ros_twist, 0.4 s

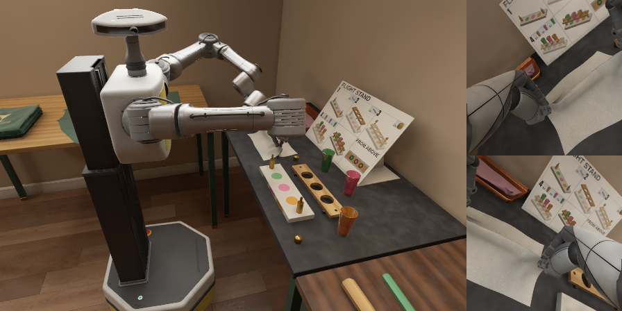R 580 11 58, 1 0 -100, 100 2 1, 0, tips 18 48 132, 17 61 137, 7 49 68, -11 46 60. L 573 217 56, 0 0 -100, -100 -2 0, 0, tips 18 -44 132, 18 -60 134, 7 -49 68, -12 -47 60. Base. Camera 207 -987 670, 15 83 -54, 98 -17 0

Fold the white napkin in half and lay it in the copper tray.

right_twist: {linear: {x: 0.002, y: 0.014, z: 0.040}, angular: {x: 0.00, y: 0.00, z: 0.00}}
right_gripper: {position: 0.000}
right_thumb: {thumb_x: 0.000, thumb_y: 0.000, thumb_z: 0.000}
right_index: {index_x: 0.000, index_y: 0.000, index_z: 0.000}
right_middle: {middle_x: 0.000, middle_y: 0.000, middle_z: 0.000}
right_ring: {ring_x: 0.000, ring_y: 0.000, ring_z: 0.000}
left_twist: {linear: {x: 0.010, y: 0.008, z: 0.044}, angular: {x: 0.00, y: 0.00, z: 0.00}}
left_gripper: {position: 0.000}
left_thumb: {thumb_x: 0.000, thumb_y: 0.000, thumb_z: 0.000}
left_index: {index_x: 0.000, index_y: 0.000, index_z: 0.000}
left_middle: {middle_x: 0.000, middle_y: 0.000, middle_z: 0.000}
left_ring: {ring_x: 0.000, ring_y: 0.000, ring_z: 0.000}
cmd_vel: {linear: {x: 0.000, y: 0.000}, angular: {z: 0.000}}
